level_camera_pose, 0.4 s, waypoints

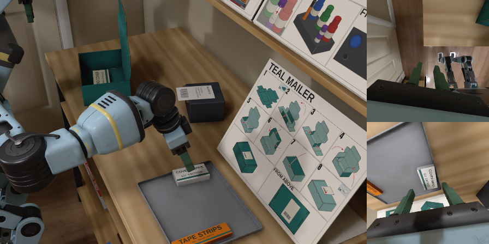R 3 765 898, 32 94 11, -32 0 95, 70. L -568 684 1605, 1 100 0, 21 0 -98, 30. Base. Camera 1667, 0 59 81, 100 0 0
R501691475532594511468500595070 L358671651501600500521500402030 B500500500

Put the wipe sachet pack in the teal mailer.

R503699476532594511468500595062
